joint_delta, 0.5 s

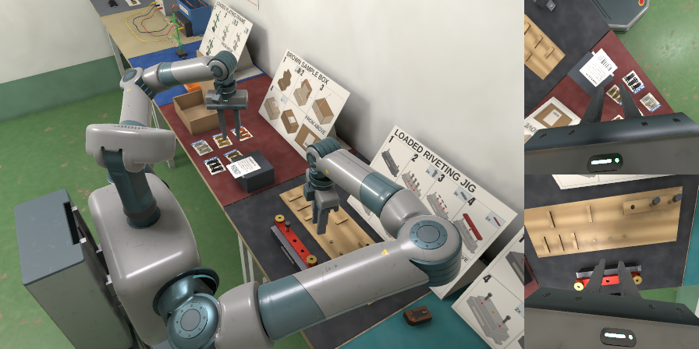R joints 107 22 -96 115 -75 84 108, 488 -29 941, 0 0 -100, -28 -96 0, 30. L joints 102 75 -77 124 107 -108 -71, 431 411 1001, 0 0 -100, -83 55 -1, 35. Torso joints 594. Base. Camera 28 -600 1804, 33 66 -68, 87 -49 -4

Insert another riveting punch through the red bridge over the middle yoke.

R457604474375457524270500 L500501500500500500499500 B500500500
